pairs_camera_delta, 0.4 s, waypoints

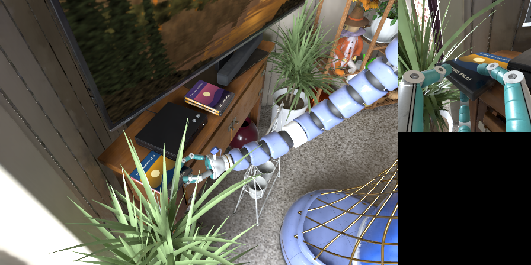R -53 150 954, -95 24 -20, -26 -24 93, 49, tips 0 -33 146, 28 16 146, -28 16 146. Camera 811, -7 -68 -73

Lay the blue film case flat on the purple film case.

position x=+1 y=-1 z=+1 grip=-3 thumb thumb_x=+0 thumb_y=+2 thumb_z=+0 index index_x=-2 index_y=-1 index_z=+0 middle middle_x=+2 middle_y=-1 middle_z=+0
